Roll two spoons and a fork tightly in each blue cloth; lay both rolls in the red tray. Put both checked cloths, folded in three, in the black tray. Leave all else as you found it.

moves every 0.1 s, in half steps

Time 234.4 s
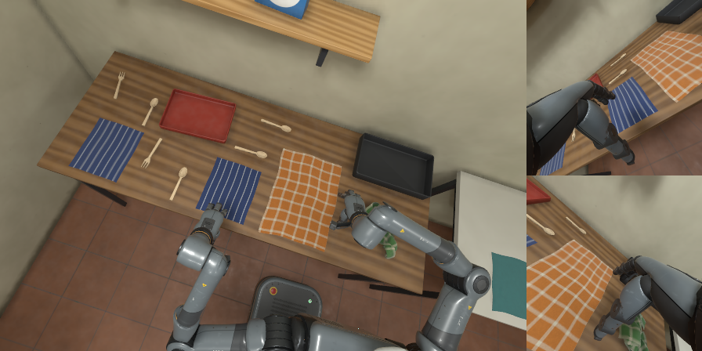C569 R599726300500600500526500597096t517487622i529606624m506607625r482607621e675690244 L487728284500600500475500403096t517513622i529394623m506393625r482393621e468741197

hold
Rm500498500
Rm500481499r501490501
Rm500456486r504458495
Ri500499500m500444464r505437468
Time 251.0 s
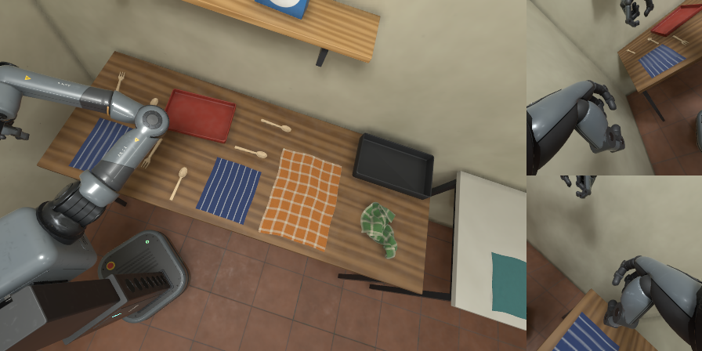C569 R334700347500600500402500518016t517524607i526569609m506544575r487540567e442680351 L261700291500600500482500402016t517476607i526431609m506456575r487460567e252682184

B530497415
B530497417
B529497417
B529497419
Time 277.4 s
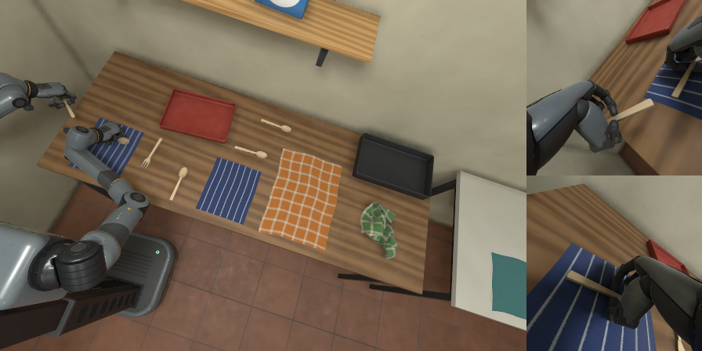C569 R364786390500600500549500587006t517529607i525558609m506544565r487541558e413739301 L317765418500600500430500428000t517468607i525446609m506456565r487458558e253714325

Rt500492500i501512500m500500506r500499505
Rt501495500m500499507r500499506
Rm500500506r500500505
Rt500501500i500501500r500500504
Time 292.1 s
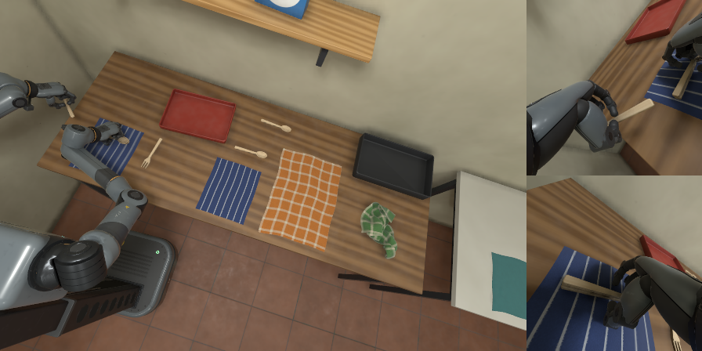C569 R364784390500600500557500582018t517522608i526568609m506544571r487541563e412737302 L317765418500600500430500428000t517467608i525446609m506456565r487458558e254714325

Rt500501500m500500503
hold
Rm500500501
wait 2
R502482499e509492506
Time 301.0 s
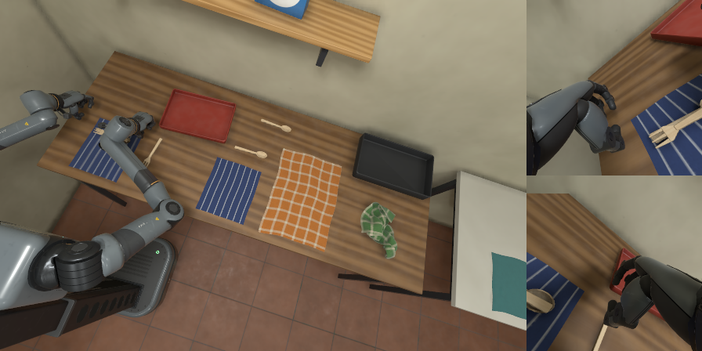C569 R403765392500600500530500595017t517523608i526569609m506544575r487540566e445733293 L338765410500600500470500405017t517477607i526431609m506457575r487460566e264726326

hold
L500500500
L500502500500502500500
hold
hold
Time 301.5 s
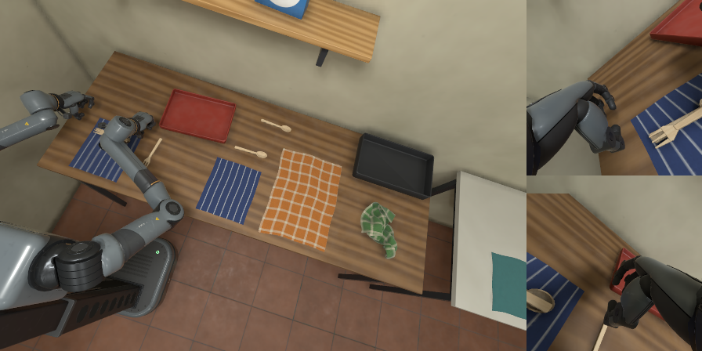C569 R403765392500600500530500595017t517523608i526569609m506544575r487540566e445733293 L338765410500600500469500405017t517477607i526431609m506457575r487460566e264726326

hold
Rt500499501i500501502m500500501
Rt500494508i501508510m500501512
Rt499482515i502522516m500513534
Rt500470513i502530512m500544546
Rt500472507i502524505m500558537
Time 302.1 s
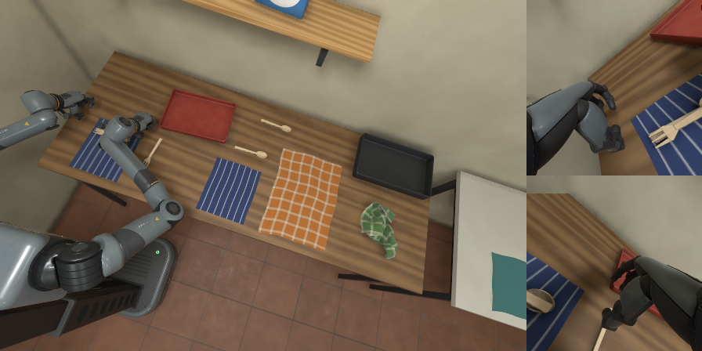C569 R403765392500600500530500595038t516512619i527585623m506548598r487540566e445733293 L338765410500600500469500405017t517477607i526431609m506457575r487460566e264726326

Rt501482501m500544516
Ri501506498m500524501
Rt500496499m500511499
hold
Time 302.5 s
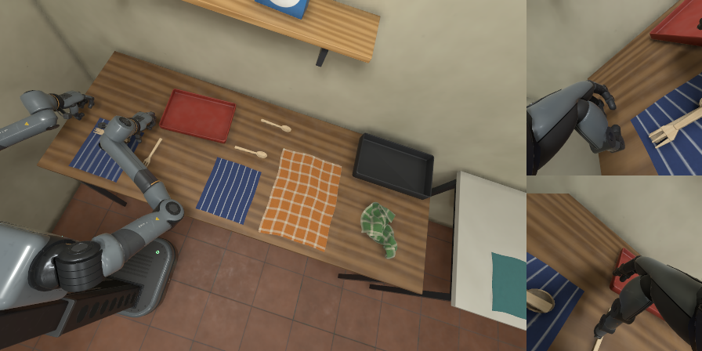C569 R403765392500600500530500595096t517489622i529603625m506603624r487540566e445733293 L338765410500600500469500405017t517477607i526431609m506457575r487460566e264726326

Li500500501
Lt500502504i500495507m500500506
Lt500513513i501483515m500495523
Lt500526516i502471515m500473543
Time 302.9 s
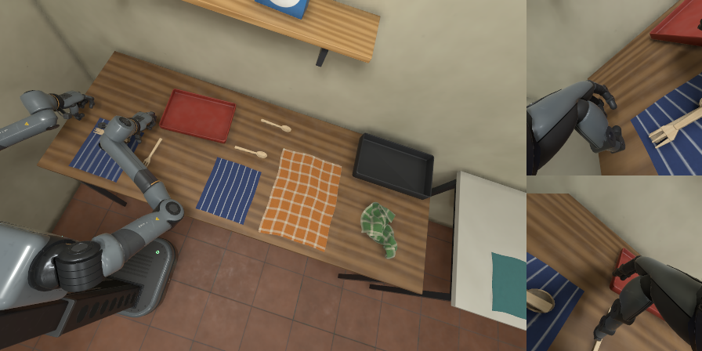C569 R403765392500600500530500595096t517487622i529602625m506607625r487540566e445733293 L338765410500600500469500405023t517480612i526424617m506457583r487460566e264726326

Lt500532510i502473508m500450542
Lm500442526
Li501492498m500466508
Lt500504499m500481500
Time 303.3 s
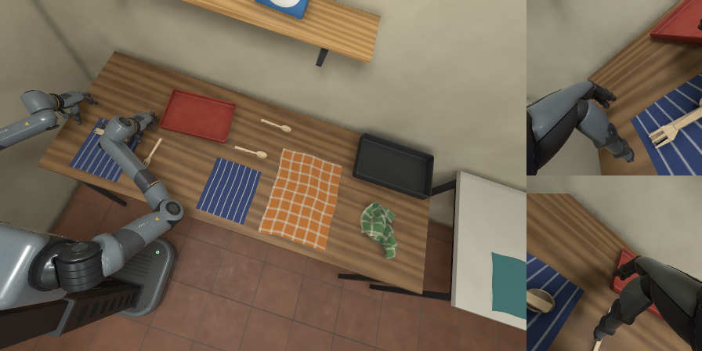C569 R403765392500600500530500595096t517487622i529602625m506607625r487540566e445733293 L338765410500600500469500405092t517510623i529398625m506404626r487460566e264726326

Lt500502499m500493499
Rt500503501i500499500m500497500 Lt500498501i499505501m500503500
R497502499t500509502i499493500m500491500 L502502499t500492501i499512501m500511499
R494504501t500511502i499490500m500488500 Lt500487502i499515501m500511500
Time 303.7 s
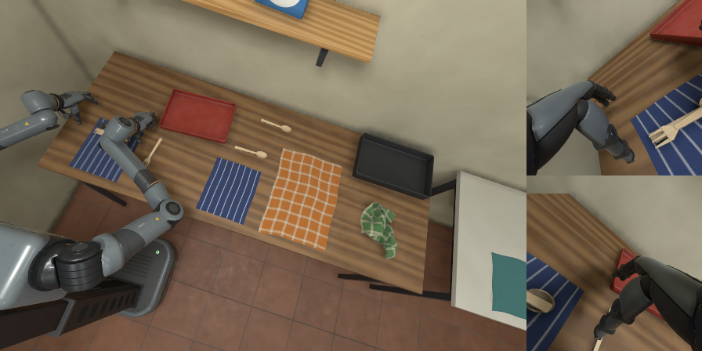C569 R403765392500600500530500595096t517488622i528600625m506605625r487540566e445733293 L338765410500600500469500405096t517511622i529398624m506398625r487460566e264726326

R491506501t500510501m500488500 L502504499t500485501i499511500m500511500
R488504500t500511500i499493499m500488500 L502506499t500488500i499511500m500512500
R487506501t500510500i499491500m500488500 L502508499t500490500i499511500m500512500
R487506501t500510500i499490500m500488500 L502508499t500488500i499511500m500512500
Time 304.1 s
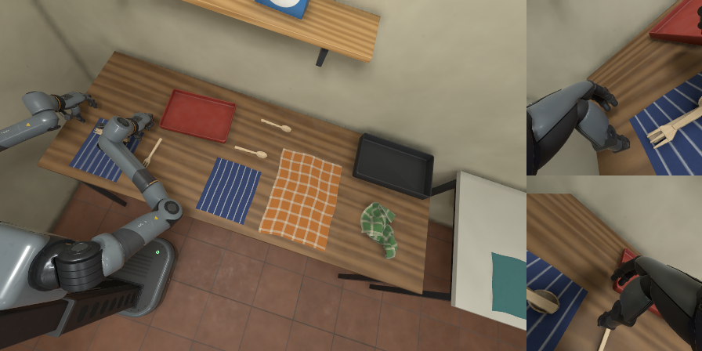C569 R400767392500600500530500595067t517504624i527587625m506588625r487540566e443733294 L339767410500600500469500405061t517493624i527416625m506415625r487460566e264726326

R488506500t500511500i499489500m500488500 L503506498t500488500i499511500m500512500
R489506502t500510500i499490500m500488500 L503506498t500490500i499510500m500512500
R489508502t500510500i499489500m500490500 L503506498t500491500i499506500m500505500
R487508501t500509500i499494500m500495500 L502506499t500498500i500504500m500504500
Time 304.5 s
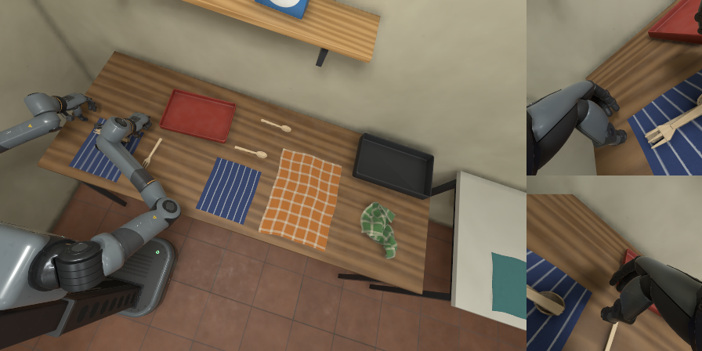C569 R398768393500600500530500595044t517514624i526576625m506575625r487540566e442734295 L339768410500600500469500405038t517482624i526427625m506428625r487460566e265727326

R487506501t500500499i500497499 L503506501t500497500
R487506501t500507499i500494499m500494499r500500499 L503506501i500502500
R488506500t500503500i500499500m500499500r500500501 L503506498t500492499i500504499m500504499r500500499
R488506500t500505500i500498500m500498499r500501500 L503506498t500497499i500501499m500501499r500500501
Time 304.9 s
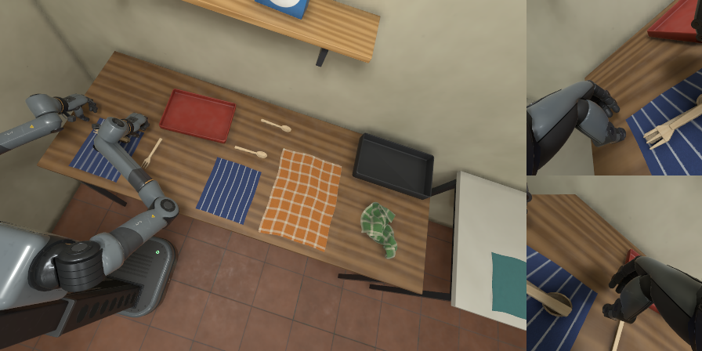C569 R395770393500600500530500595031t517521623i525569624m506569624r487540566e440734296 L340769410500600500469500405032t517478624i526430625m506430625r487460566e265727325

R488506500t501511498i500496499m500496498r500501498 L503508498t500499500i500499500m500499500
R487508501t500501500i500501500m500501500r500500501 L502508499r500500501
R488508503r500499501 L502506499m500499501
R489506502t499495501 L502506499
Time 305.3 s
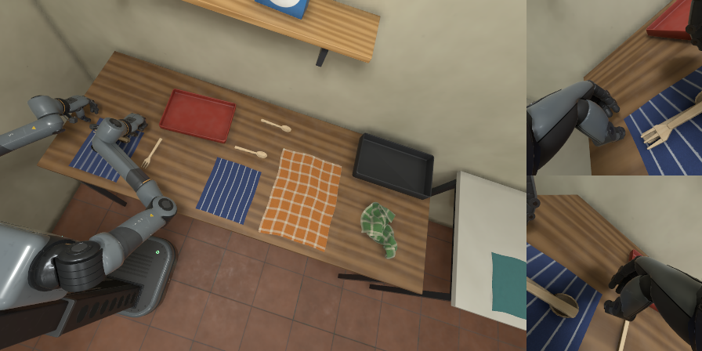C569 R393771393500600500530500595026t517526623i525568624m506569624r487540567e438735296 L340771410500600500469500405030t517476624i526430625m506430625r487460567e266728325

R488506500 L503506498
R487506501 L503506498
R487506501 L503506498
R488506500 L502508499
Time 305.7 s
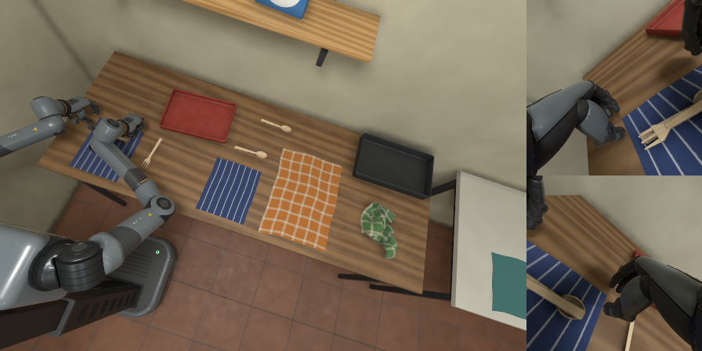C569 R390773394500600500530500595030t517524624i526569625m506570624r487540567e436735297 L341773409500600500469500405030t517476624i526430625m506430625r487460567e266729325

R491506501 L502506499
R491504501 L502504499
R494502501 L502502499
R496502500 L502502499
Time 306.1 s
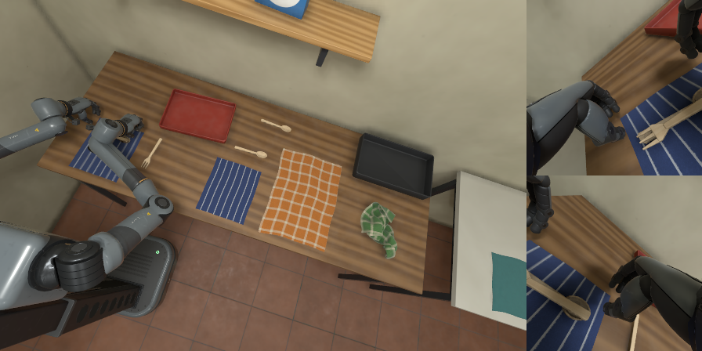C569 R388774394500600500530500595030t517524624i526569625m506570624r487540567e435736297 L341774409500600500469500405030t517476624i526430625m506430625r487460567e267729325

hold
hold
L500500500
R501506497 L500504500
R501512497 L499510498
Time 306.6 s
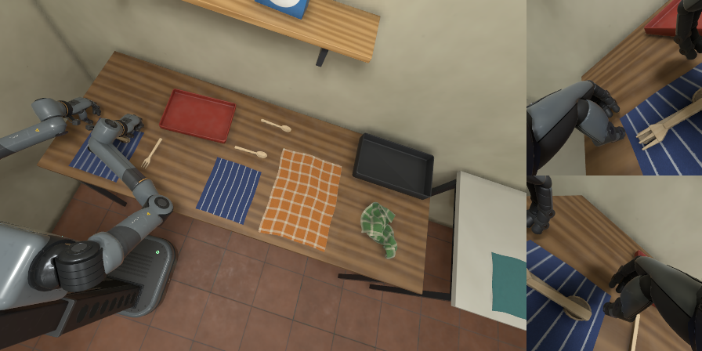C569 R388774394500600500530500595030t517524624i526569625m506570624r487540567e435736297 L341774409500600500469500405030t517476624i526430625m506430625r487460567e267729325

R501518497 L501518497
R501522497e501500497 L501524497
R501524497e501500497 L501526497
R502524499 L499524498
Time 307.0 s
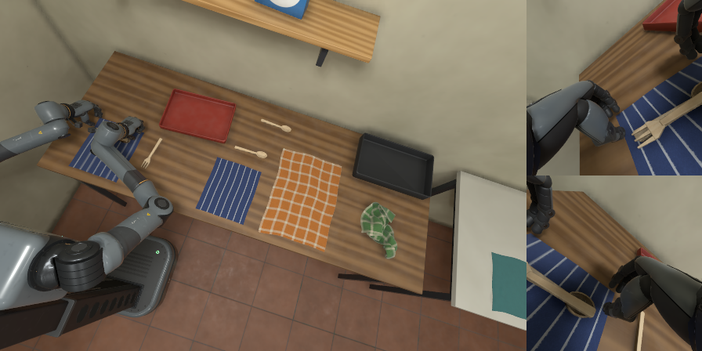C569 R388779393500600500530500595030t517524624i526570625m506570624r487540567e435736297 L341779409500600500469500405030t517476624i526430625m506430625r487460567e267731324

R499522498 L499522498
R500518500 L499518498
R500514500 L500512500
R500508500 L500508500
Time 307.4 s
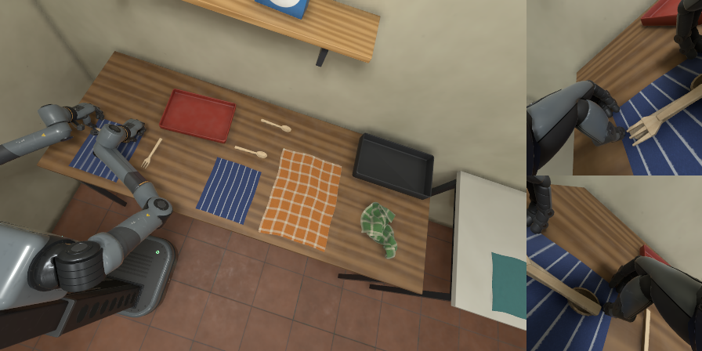C569 R388783393500600500530500595030t517524624i526570625m506570624r487540567e434737296 L341783408500600500469500405030t517476624i526430625m506430625r487460567e268732323

R500506500
hold
hold
R501504497t501503500i500497500m500498500 L500504500t500497500i500503500m500503500
R500504496t501505500i500495500m500496500 L500504496t500494500i499505500m500505500
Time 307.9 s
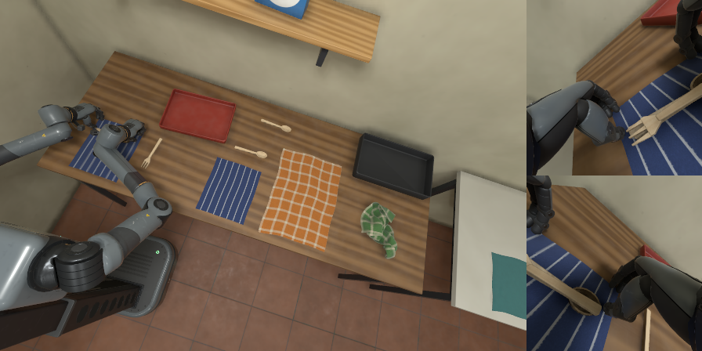C569 R388783393500600500530500595028t516525623i526569625m506570624r487540567e434737296 L341783408500600500469500405029t517476624i526431625m506431625r487460567e268732323

R499504494m500495500 L499504494i499505500m500505500
R499504494t500504500i500495500m500495500 L497504495t500495500i499506500m500506500
R500504496t500503500i500495500m500495500 L498504497t500495500i499506500m500506500
R500504496t500503500i500495500m500495500 L498504497t500495500i499506500m500506500
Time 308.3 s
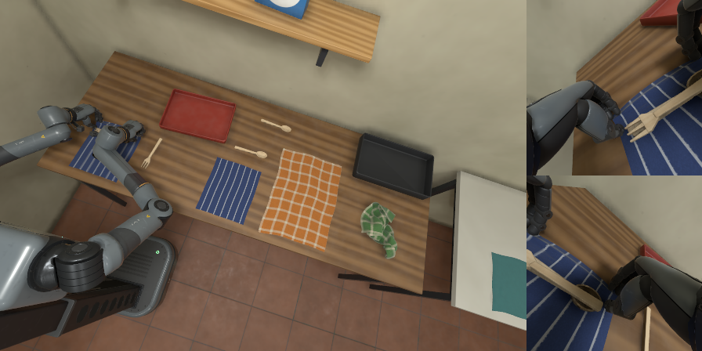C569 R387783392500600500530500595017t516530623i525563625m506564624r487540567e434738295 L341783407500600500469500405016t516470624i525438625m506438625r487460567e267732322

R500504496t500503500i500495500m500495500 L497504495500498500500t500495500i499506500m500506500
R500504493t500503500i499495500m500495500 L497504495t501494500i499506500m500506500
R500504493t500503500i499495500m500495500 L497504495t501494500i499506500m500506500
R500504496t500503500i499494500m500495500 L497504495t500494500i499507500m500506500
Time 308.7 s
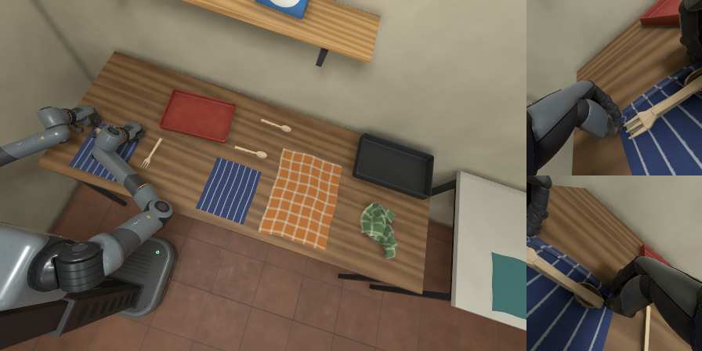C569 R387783391500600501530499595008t517533623i524557625m506557625r487540567e435738294 L341783406500600500470500405004t517465624i524445625m506445625r487460567e267733321

R501504497t500503501i499494500m500495500 Lt500494499i499507499m500506499
Rt500503500i499494499m500495500 L500504500t500494499i499506498m500506499
Rt500504500i499493499m500495500 Lt500494500
Rt500505500m500495500 Lm500503500
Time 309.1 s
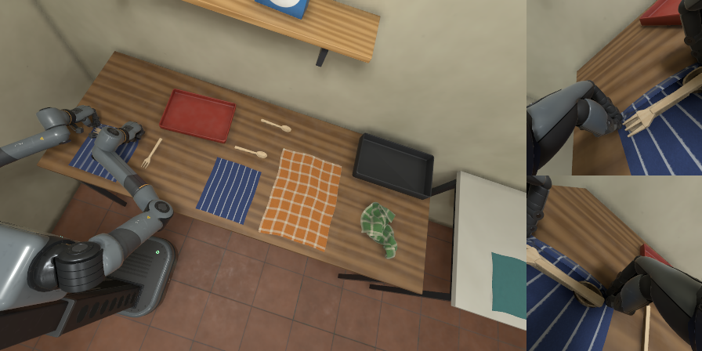C569 R387783390500600501530499595000t517536624i524551625m506551625r487540567e435738294 L341783405500600500470500405000t516461624i524450624m506451625r487460567e266733321

Rt500505500m500496500 Lt501493500
Lt501492497m500504498r500500499
Rt501510497i500495498m500496498r500500499 Lt502484494i499508498m500508496r500500497
Rt502517494i499491497m500492496r500500497 Lt503477491i499512496m500511494
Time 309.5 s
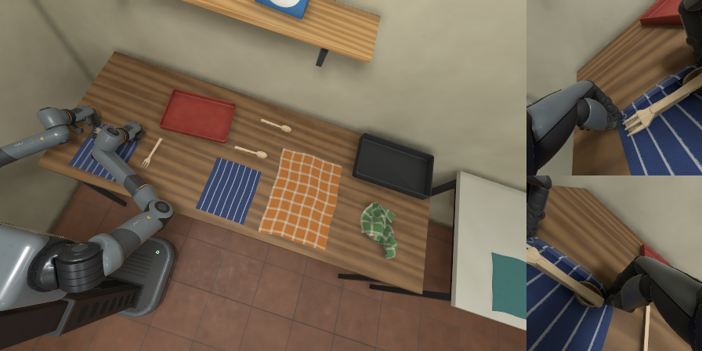C569 R387782390500600501530500595000t517537625i524550625m506549625r487540567e435738294 L341783405500600500470500405000t516458624i524449625m506451625r487460566e266733321

Rt503523491i499488495m500490494 Lt503477491m500511494r500500497
Rr500500497 Lt503478491i499512495r500500497
Rr500500497 Li499512495r500500497
Rr500500497 Lr500500497
